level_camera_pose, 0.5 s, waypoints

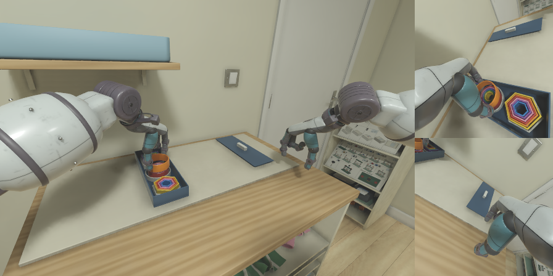R 326 318 573, 1 100 0, -48 1 88, 51, tips 21 9 153, 21 107 155, 9 54 93. L -161 326 552, 0 100 0, -28 0 -96, 49, tips 22 -11 154, 22 -105 155, 9 -56 78. Base. Camera 1288, 1 40 91, 100 -4 0
R582580393501600500452501588051t500500500i500500500m500500500 L460581388500600500472500404049t500500500i500500500m500500500 B500500500

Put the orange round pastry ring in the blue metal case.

R581580393501600499453501588051t500499500m500500499 L460584388500600499472499404034t500490500i501510500
